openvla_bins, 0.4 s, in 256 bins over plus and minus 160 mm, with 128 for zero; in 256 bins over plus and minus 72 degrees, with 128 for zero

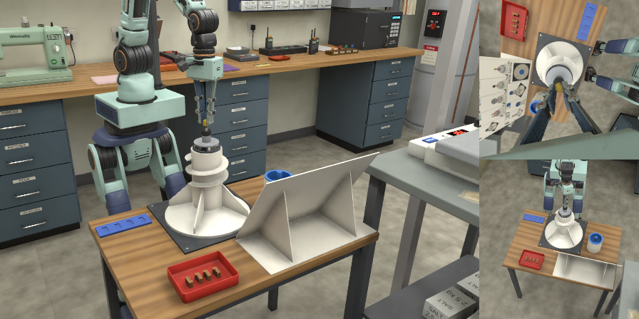R -104 -131 1270, -1 92 39, -88 -20 44, 16. Base. Camera 737, 1 -92 -40

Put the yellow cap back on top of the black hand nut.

128 135 131 128 128 128 0 128 128 128
